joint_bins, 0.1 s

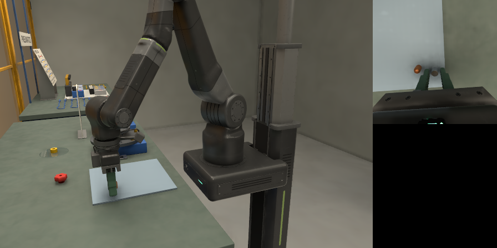R joints -23 38 105 0 37 23, 457 96 28, -1 0 -100, 0 100 0, 26. Torso joints 480. Base. Camera 503 847 417, -33 -90 -27, -94 34 -2

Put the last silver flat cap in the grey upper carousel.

128 128 129 128 127 128 19 128 128 128 128
